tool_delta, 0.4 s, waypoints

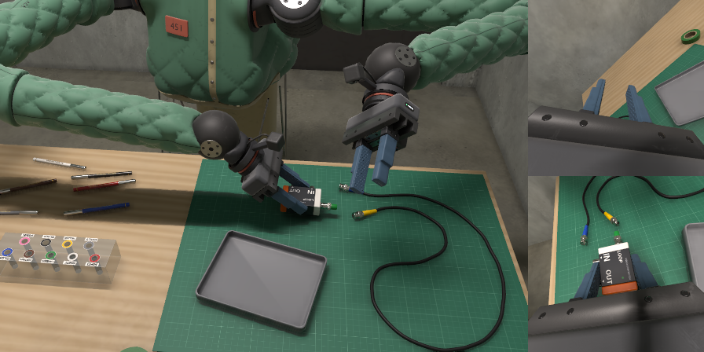R 71 691 680, 76 64 -10, -13 1 -99, 49. L 149 493 518, -28 30 -91, -54 74 40, 36. Camera 725, 0 68 73, 100 0 0

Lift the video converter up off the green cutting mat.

R510542439505505496490 L506510504499505509500
